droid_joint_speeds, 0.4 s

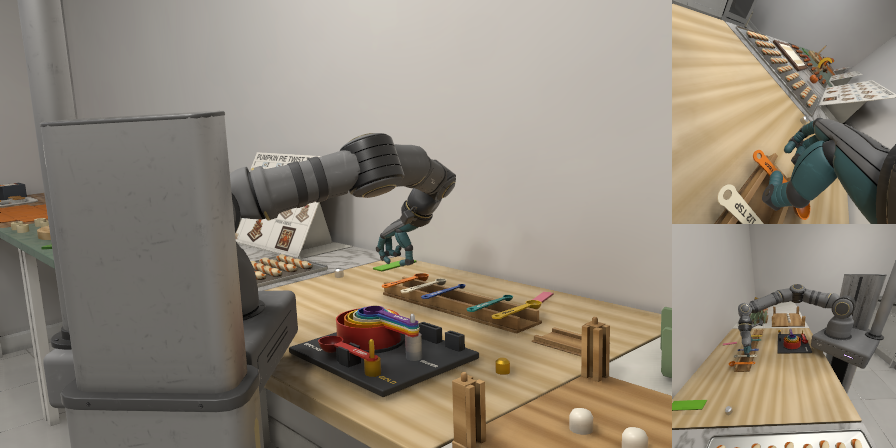R joints 77 77 69 70 -33 63 -76, 493 -245 73, -1 1 -100, 63 78 0, 18, tips 14 18 90, 14 60 92, 5 36 62. Torso joints 596. Base. Camera -929 -365 444, 97 17 -19, 16 -99 -6

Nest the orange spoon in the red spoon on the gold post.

[-0.16, 0.17, -0.01, -0.24, -0.10, -0.04, 0.06, 0.78, 0.000, 0.000, 0.000, 0.000, 0.000, 0.000, 0.000, 0.000, 0.000, 0.001, 0.000, 0.000, 0.000]
